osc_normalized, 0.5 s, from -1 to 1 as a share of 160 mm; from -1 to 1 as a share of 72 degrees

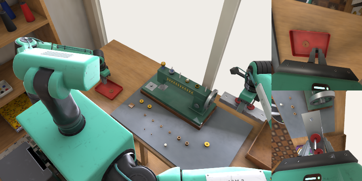R 636 -322 312, 0 0 -100, 100 1 0, 48. L 469 453 69, -1 0 -100, -2 100 0, 11. Base. Camera -33 -382 1068, 44 47 -76, 68 -73 -6

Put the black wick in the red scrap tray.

[-0.001, -0.002, 0.000, 0.000, 0.000, 0.000, 0.32, -0.002, -0.026, -0.234, 0.000, 0.000, 0.000, 1.00, 0.000, 0.000, 0.000]
